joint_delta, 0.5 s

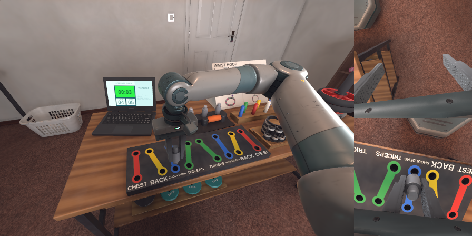R joints 100 32 -87 128 102 -91 93, 445 -102 97, 0 -1 -100, -5 100 -1, 31. L joints 11 111 2 107 114 -97 17, 401 571 223, 0 0 -100, 0 100 0, 128. Torso joints 499. Base. Head -15 36. Camera 137 -21 499, 78 -22 -59, -27 -96 0

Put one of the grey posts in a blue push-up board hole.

R490496495512491508515469 L501500500500500500500500 B500500500
